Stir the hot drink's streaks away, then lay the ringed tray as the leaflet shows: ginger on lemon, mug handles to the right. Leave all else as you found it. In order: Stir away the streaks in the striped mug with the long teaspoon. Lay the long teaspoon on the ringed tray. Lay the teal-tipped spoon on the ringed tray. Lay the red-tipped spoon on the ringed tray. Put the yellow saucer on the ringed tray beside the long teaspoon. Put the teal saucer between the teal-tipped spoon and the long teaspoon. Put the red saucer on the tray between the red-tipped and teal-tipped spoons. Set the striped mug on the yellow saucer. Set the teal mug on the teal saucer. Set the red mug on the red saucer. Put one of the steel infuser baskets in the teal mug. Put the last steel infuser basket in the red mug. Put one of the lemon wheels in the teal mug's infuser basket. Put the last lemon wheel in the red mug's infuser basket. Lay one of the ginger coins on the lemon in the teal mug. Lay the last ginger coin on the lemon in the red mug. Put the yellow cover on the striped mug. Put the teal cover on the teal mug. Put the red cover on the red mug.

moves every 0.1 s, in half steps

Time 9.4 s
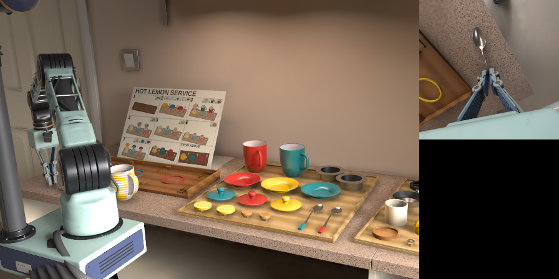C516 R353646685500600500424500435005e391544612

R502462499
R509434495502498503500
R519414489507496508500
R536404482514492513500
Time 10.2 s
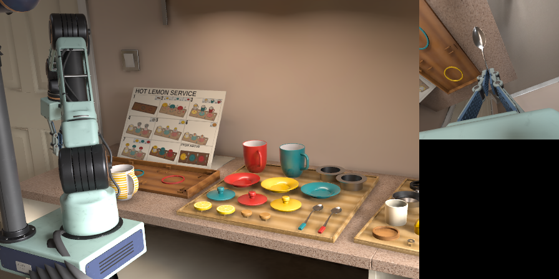C516 R367616677480596519431500427005e411516588

R564456463521486527500
R563462461521484527500
R566466462521484527500
R566468462519484528500
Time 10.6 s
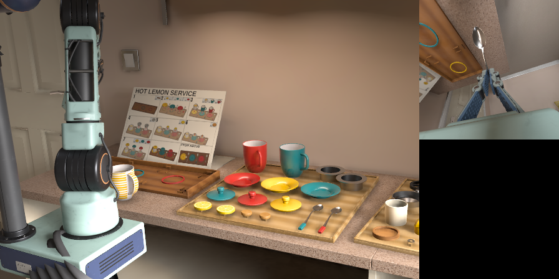C516 R381607669459586531440500420005e423507569

R564470463517484529500
R563468466518484531500
R563468466518484531500
R563468466516484532500
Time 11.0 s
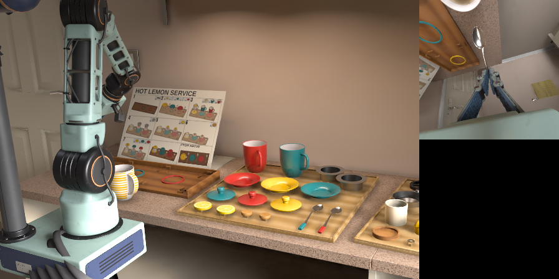C516 R396600660438569537449500414005e428505561

R565468465516484532500
R565468465516484532500
R564468463515484533500
R566470462513484534500e566520526
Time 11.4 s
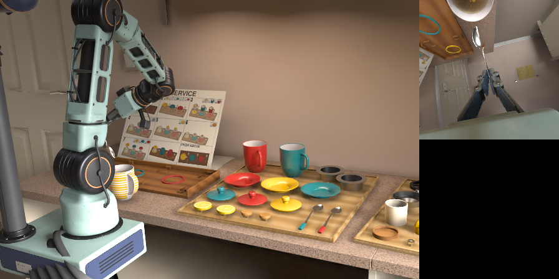C516 R410593652420548537458500409005e436507563

R564476463512484532500
R550494471511486526500
R532512479506490518500
R516516491501494509500
